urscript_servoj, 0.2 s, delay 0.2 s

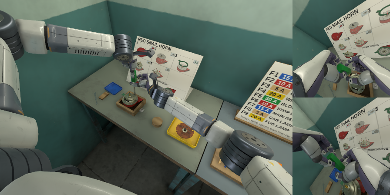R joints 59 -9 -83 56 -2 -13 141, 604 316 164, -3 95 -31, 100 3 0, 23, tips 15 20 124, 16 74 125, 6 44 74, -10 40 66, -21 39 59. L joints 111 54 -124 103 60 -60 81, 605 320 206, 0 1 -100, -93 -36 0, 10, tips 15 -30 124, 15 -66 125, 7 -45 63, -10 -42 56, -22 -42 51. Torso joints 775. Base. Head 24 48. Camera 122 32 645, 61 27 -74, 41 -91 0
servoj([1.0283, -0.1495, -1.4532, 0.9753, -0.0273, -0.2249, 2.4609]) # right
rq_move(193) # right
set_thumb([0.015, 0.020, 0.124]) # right
set_index([0.016, 0.074, 0.125]) # right
set_middle([0.006, 0.044, 0.074]) # right
set_ring([-0.010, 0.040, 0.066]) # right
set_little([-0.021, 0.039, 0.059]) # right
servoj([1.9435, 0.9483, -2.1716, 1.8059, 1.0388, -1.0558, 1.4192]) # left
rq_move(227) # left
set_thumb([0.015, -0.030, 0.124]) # left
set_index([0.015, -0.066, 0.125]) # left
set_middle([0.007, -0.045, 0.063]) # left
set_ring([-0.010, -0.042, 0.056]) # left
set_little([-0.022, -0.042, 0.051]) # left
set_torso([0.775])
set_base([0.000, 0.000, 0.0000])
set_head([0.4197, 0.8375])

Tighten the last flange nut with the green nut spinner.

servoj([1.0285, -0.1473, -1.4532, 0.9761, -0.0263, -0.2238, 2.4606]) # right
set_thumb([0.015, 0.021, 0.124]) # right
set_index([0.015, 0.073, 0.125]) # right
set_middle([0.006, 0.044, 0.073]) # right
set_ring([-0.010, 0.040, 0.065]) # right
servoj([1.9475, 1.0570, -2.1778, 1.7066, 1.4523, -0.6777, 0.4345]) # left
rq_move(255) # left
set_thumb([0.016, -0.042, 0.120]) # left
set_index([0.016, -0.054, 0.122]) # left
set_ring([-0.011, -0.044, 0.055]) # left
set_little([-0.021, -0.041, 0.051]) # left
set_base([0.000, 0.000, -0.0004])
set_head([0.4180, 0.8374])
